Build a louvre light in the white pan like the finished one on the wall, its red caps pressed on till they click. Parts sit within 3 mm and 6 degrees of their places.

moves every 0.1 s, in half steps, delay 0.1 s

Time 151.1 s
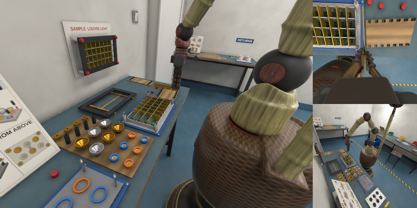C531 R531580428499600501529499596002e574433372

R455496402497504501500
R455500402497504501500
R455500402
R455498402497504501500
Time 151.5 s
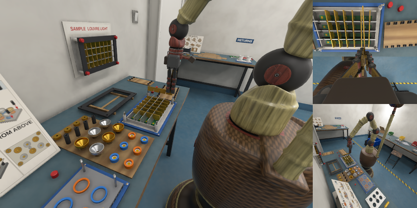C531 R521580407500600501531499595002e573431363

R455498402
R457500403497504503500
R457500403
R458504406497504501500
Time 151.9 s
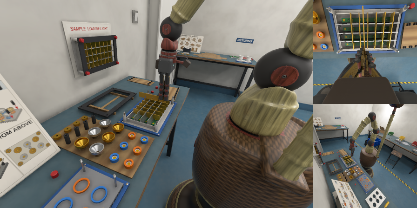C531 R512580386500600501534499594002e572431357

R465524419
R472544438
R484544467
R497534488
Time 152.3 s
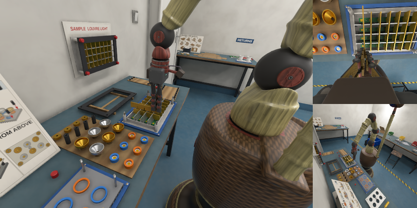C531 R505587373500600500535500594002e564434355

R503518497
hold
hold
hold
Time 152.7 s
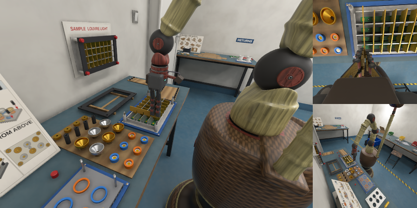C531 R505590373499600500535501594002e562435356

hold
hold
hold
R503498503
hold
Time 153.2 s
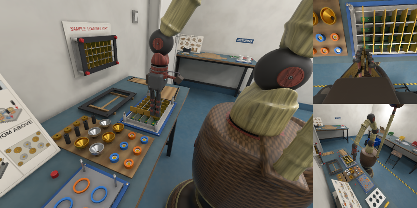C531 R505590373500600500535500594002e562435356

hold
hold
R503500499
R502506501499502502500
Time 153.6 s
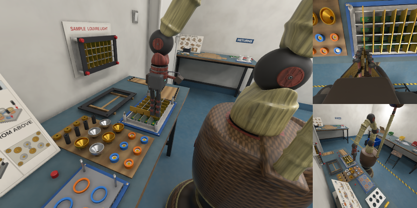C531 R505590373500600500535500594002e562435356

R502512501
R502516501
R502518501
R502518501
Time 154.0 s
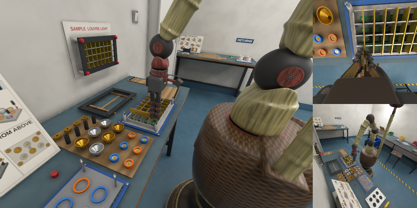C531 R505594373499600499536501593002e559437357

R502518501
R502516501
R503508499
hold
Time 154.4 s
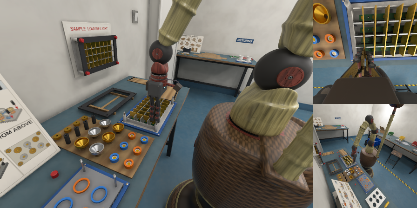C531 R505598373499600499536501593002e556439358

hold
hold
R502498501500500500510
R502498501500500500507
hold
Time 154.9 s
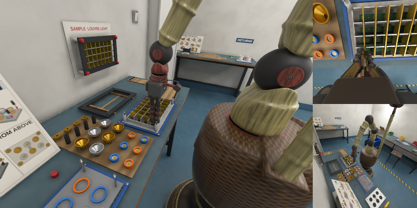C531 R505598373499600499536501593002e556439358

hold
hold
hold
R502494501
